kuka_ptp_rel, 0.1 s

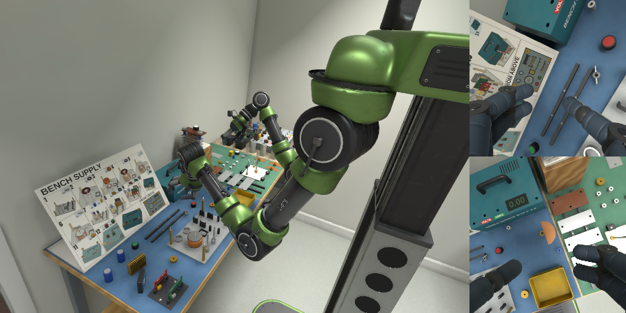R joints 17 12 128 48 -110 110, 532 -270 1064, 37 -4 -93, -27 -96 -6, 52, tips 0 -36 132, 12 34 133, -12 34 133. L joints -19 14 103 15 -112 37, 591 36 940, 62 -7 -78, -76 -31 -57, 34, tips 0 26 145, 12 -24 147, -12 -25 147. Torso joints 648. Base. Camera 67 709 1556, 36 -81 -46, -89 -44 9

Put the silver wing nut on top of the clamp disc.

R: GRIP(52.8)
L: PTP_REL {A1 -0.07, A2 0.08, A3 -0.05, A4 -0.20, A5 -0.15, A6 -0.22}
L: GRIP(34.0)
